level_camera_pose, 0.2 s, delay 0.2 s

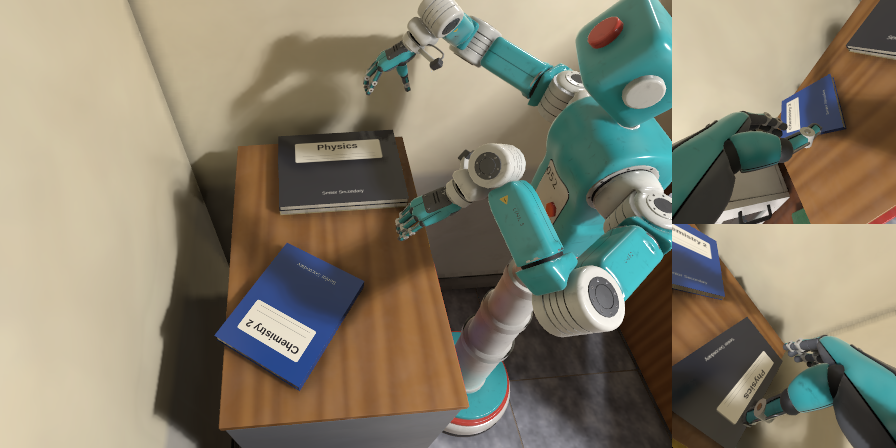R 100 542 724, 0 100 0, -100 0 -8, 63, tips 10 -8 81, 14 69 82, 3 70 83, -8 70 80, -19 69 68. L 136 578 421, 0 100 0, 100 0 8, 27, tips 42 -25 77, 14 -62 82, 3 -62 83, -8 -62 80, -19 -71 66. Camera 824, 0 81 59, 100 0 0
R525635431500600500400500492063t500500500i500500500m500500500r500500500l500500500 L534644355500600500600500508027t500500500i500500500m500500500r500500500l500500500

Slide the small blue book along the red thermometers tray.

L534644355500600500600500508023t515496489l500499499
